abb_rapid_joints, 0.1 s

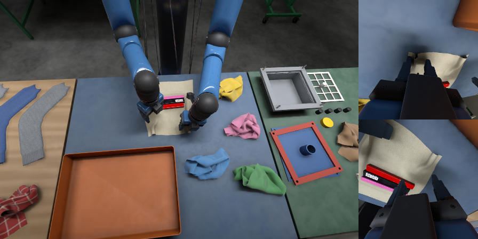R joints -22 7 103 0 -110 -27, 445 -67 66, 0 0 -100, 75 -66 0, 69. L joints -12 9 91 13 -96 18, 487 76 19, 1 -23 -97, 7 -97 23, 36. Torso joints 706. Base. Camera 738 10 704, -39 5 -92, 0 100 6
T_ROB_R: MoveAbsJ [-22.0,7.4,102.8,0.2,-110.1,-26.7], vmax, fine, tool0;
T_ROB_R: g_MoveTo 69.4;
T_ROB_L: MoveAbsJ [-12.3,9.2,90.8,12.8,-96.2,18.4], vmax, fine, tool0;
T_ROB_L: g_MoveTo 36.0;
Set_torso [705.6];
Set_base [0.0,0.0,0.0];

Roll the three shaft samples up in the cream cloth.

T_ROB_R: MoveAbsJ [-23.2,5.3,105.5,0.2,-110.7,-34.5], vmax, fine, tool0;
T_ROB_R: g_MoveTo 71.4;
T_ROB_L: MoveAbsJ [-12.3,9.2,90.6,12.8,-96.1,18.3], vmax, fine, tool0;
T_ROB_L: g_MoveTo 36.2;
Set_base [0.2,0.0,0.0];
